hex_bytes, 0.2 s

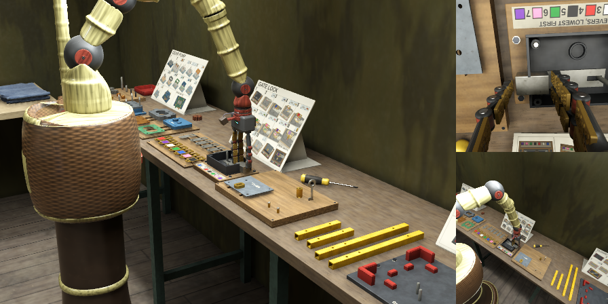R 49 745 2037, 0 100 0, -50 0 86, 59. Base. Camera 801, 0 33 94, 100 1 0

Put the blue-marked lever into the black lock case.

8238546F180280179C4B2800800800
